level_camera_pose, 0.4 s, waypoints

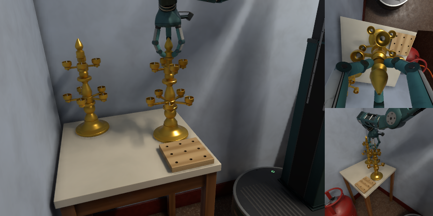R 17 191 921, 0 100 0, -4 0 -100, 25, tips 0 -21 151, 18 10 151, -18 10 151. Base. Camera 1252, -1 41 91, 100 3 0
R504548480500600500496500400025t500500500i500500500m500500500 B500500500

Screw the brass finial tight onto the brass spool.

R504547480500600500500500400025t500499500i501500500m499500500
